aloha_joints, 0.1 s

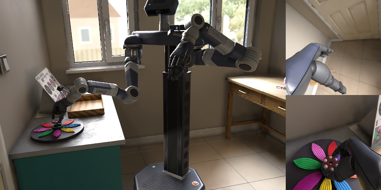R joints -28 45 49 76 -61 -71 78, 617 -329 74, 43 0 -90, 0 -100 0, 30, tips 15 14 125, 15 74 125, 7 44 64, -11 42 57, -22 41 52. L joints 80 95 -47 116 91 -97 37, 395 298 343, 0 0 -100, -100 0 0, 96, tips 15 12 123, 21 -106 124, 4 -106 125, -13 -107 122, -28 -104 102. Torso joints 555. Base. Camera 1259 787 547, -75 -59 -28, -61 79 -4
[1.388, 1.652, -0.821, 2.024, 1.581, -1.693, 0.646, 1.00, 0.015, 0.012, 0.123, 0.021, -0.106, 0.124, 0.004, -0.106, 0.125, -0.013, -0.107, 0.122, -0.028, -0.104, 0.102, -0.489, 0.788, 0.852, 1.326, -1.067, -1.247, 1.361, 0.31, 0.015, 0.014, 0.125, 0.015, 0.074, 0.125, 0.007, 0.044, 0.064, -0.011, 0.042, 0.057, -0.022, 0.041, 0.052, 0.555, 0.000, 0.000, 0.000]

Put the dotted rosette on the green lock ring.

[1.388, 1.652, -0.821, 2.024, 1.581, -1.693, 0.646, 1.00, 0.015, 0.012, 0.123, 0.021, -0.106, 0.124, 0.004, -0.106, 0.125, -0.013, -0.107, 0.122, -0.028, -0.104, 0.102, -0.489, 0.779, 0.854, 1.316, -1.064, -1.237, 1.374, 0.15, 0.015, 0.023, 0.123, 0.016, 0.067, 0.124, 0.006, 0.044, 0.065, -0.011, 0.042, 0.057, -0.021, 0.041, 0.052, 0.555, 0.000, 0.000, 0.000]
